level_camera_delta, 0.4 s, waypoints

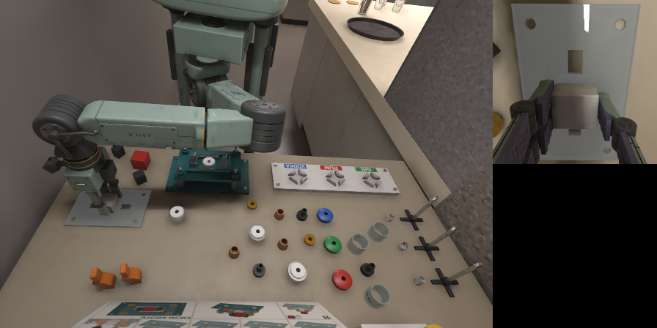R -294 541 353, -1 100 0, 2 0 -100, 40. Base. Camera 571, 7 73 68, 100 -9 0

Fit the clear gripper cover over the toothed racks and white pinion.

R519438508500500500491 B500500500
